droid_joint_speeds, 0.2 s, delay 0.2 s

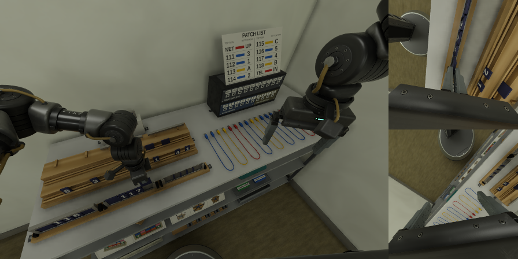R joints 142 43 -112 141 -70 35 -155, 350 -263 405, 0 0 -100, 30 95 0, 110. L joints 89 26 -111 119 -71 -11 111, 418 182 120, 0 0 -100, 94 34 0, 4. Torso joints 894. Camera 130 -5 710, 68 -4 -73, -6 -100 0

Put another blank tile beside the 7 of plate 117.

[0.00, 0.00, 0.00, 0.00, 0.00, 0.00, 0.00, 0.00, -0.07, -0.01, -0.02, -0.07, 0.03, -0.06, -0.06, 1.00, 0.000]
